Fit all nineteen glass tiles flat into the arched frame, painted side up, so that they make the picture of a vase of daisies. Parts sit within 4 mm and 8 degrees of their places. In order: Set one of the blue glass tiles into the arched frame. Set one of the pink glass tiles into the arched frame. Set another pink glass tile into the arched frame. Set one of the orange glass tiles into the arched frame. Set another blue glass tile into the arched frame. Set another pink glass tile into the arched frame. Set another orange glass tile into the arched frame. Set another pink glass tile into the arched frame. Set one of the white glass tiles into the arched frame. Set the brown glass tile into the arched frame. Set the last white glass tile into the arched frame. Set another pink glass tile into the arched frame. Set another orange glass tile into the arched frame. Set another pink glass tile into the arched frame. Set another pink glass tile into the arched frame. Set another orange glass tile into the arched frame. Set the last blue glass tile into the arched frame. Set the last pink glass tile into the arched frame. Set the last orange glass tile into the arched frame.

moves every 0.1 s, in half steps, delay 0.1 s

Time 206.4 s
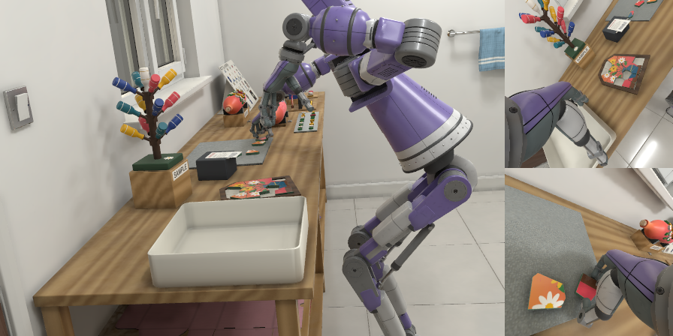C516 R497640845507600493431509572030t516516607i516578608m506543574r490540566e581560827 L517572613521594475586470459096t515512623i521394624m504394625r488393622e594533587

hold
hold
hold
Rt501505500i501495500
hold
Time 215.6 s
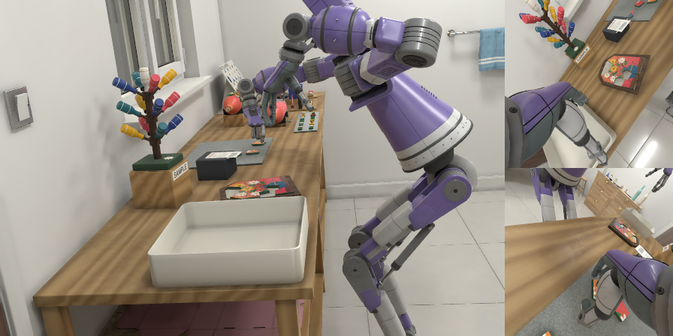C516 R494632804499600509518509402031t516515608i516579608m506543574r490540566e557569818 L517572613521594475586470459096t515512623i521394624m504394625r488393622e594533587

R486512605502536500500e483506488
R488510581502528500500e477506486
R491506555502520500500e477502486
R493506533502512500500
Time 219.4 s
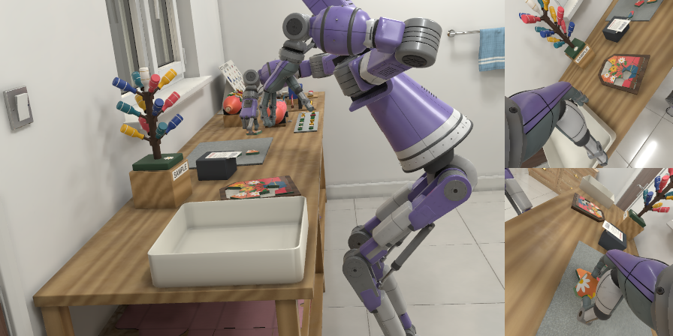C516 R489622802503599510469510406026t516519607i516575607m506544563r490542557e564565821 L517572613521594475586470459096t515512623i521394624m504394625r488393622e594533587

R479468359498534500500
R478474363498534500500e469484487
R479478359498534500500e456482480
R479482361498534502500e446484473
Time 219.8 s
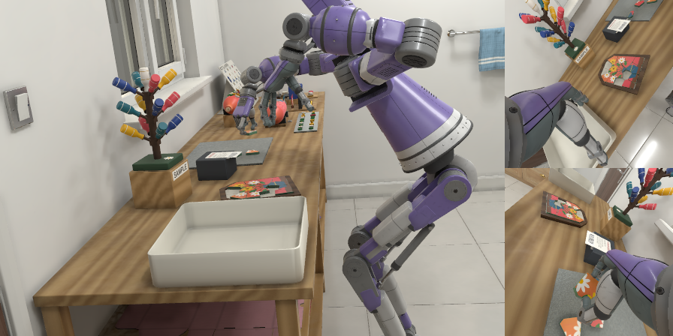C516 R484616772506599509446511416026t516519607i516575607m506545562r490543556e560562820 L517571613521594475586470459096t515512623i521394624m504394625r488393622e594533587

R481488362498534502500
R479490361498534500500
R479494359498536500500
R479498361498536500500e415490422
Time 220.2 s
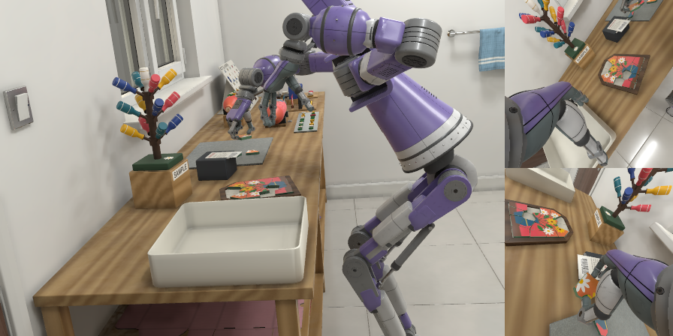C516 R480613742507599507427510432026t516519607i516575607m506545562r490543556e546559812 L517572613521594475586470459096t515512623i521394624m504394625r488393622e594533587

R481502362500534500500e414490408
R479504361500534500500e417496394
R478510365500534500500e426506385
R478518363498534502500e435512374
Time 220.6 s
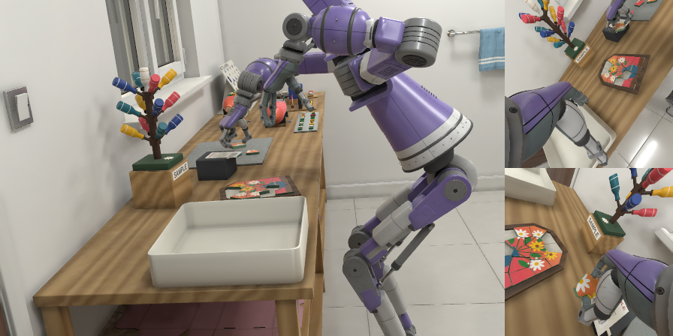C516 R475614712509599505413510452026t516519607i516575607m506545562r490543556e528558793 L517572613521594475586470459096t515512623i521394624m504394625r488393622e594533587

R482538368498534502500e450526369
R481554378500532502500
R485564400500526500500e484564388
R489566425500520500500e502584414
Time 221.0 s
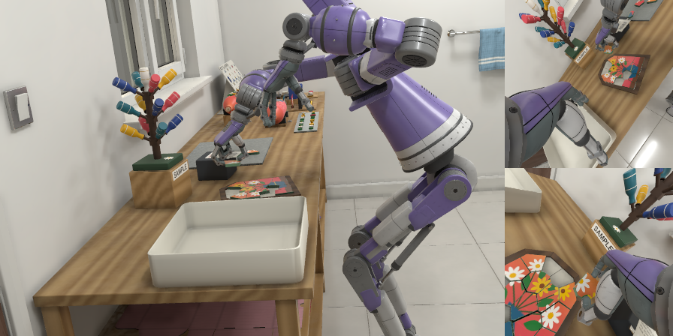C516 R471623685509600503404510474026t517519607i516575607m506545562r490543556e516563764 L517572613521594475586470459096t515512623i521394624m504394625r488393622e594532587

R492552453500514502500e508564440
R495540469500508502500
R497528488500504500500
R500520498e505522494
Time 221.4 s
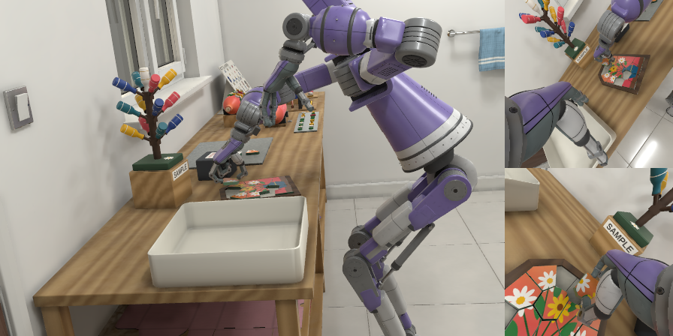C516 R470633674509600502402510482026t517519607i516575607m506545562r490543556e517575749 L517572613521594475586470459096t515512623i521394624m504394625r488393622e594533587

R500512502
hold
hold
hold
R502502500500498500500
